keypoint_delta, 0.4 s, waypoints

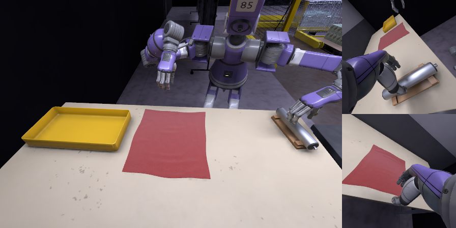R -15 371 631, 0 100 0, -36 0 -93, 42, tips 15 18 125, 21 75 125, 4 76 125, -12 76 122. L 498 422 452, 0 100 0, 100 0 7, 64, tips 15 -7 124, 21 -86 126, 4 -86 125, -12 -87 122. Base. Camera 507, -1 66 75, 100 2 0

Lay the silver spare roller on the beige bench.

R500500500499500496502500504t500500500i500500500m500500500r500500500 L504521503495499498506499500t500495500i500503500m500504500r500504500
